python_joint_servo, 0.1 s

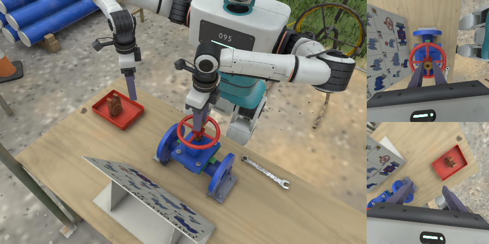R joints 121 55 -104 114 -69 93 108, 394 -240 278, 0 0 -100, -77 -64 0, 100. L joints 116 22 -98 94 -66 90 162, 434 60 297, 0 0 -100, -100 -2 0, 29. Torso joints 353. Base. Camera 931 265 962, -55 -29 -78, -50 87 3
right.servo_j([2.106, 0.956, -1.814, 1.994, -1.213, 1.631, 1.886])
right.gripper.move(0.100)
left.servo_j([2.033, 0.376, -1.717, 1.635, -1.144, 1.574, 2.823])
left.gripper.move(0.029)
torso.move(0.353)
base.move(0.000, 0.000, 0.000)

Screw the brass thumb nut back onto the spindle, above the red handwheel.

left.servo_j([2.026, 0.380, -1.721, 1.646, -1.152, 1.565, 2.827])
left.gripper.move(0.000)
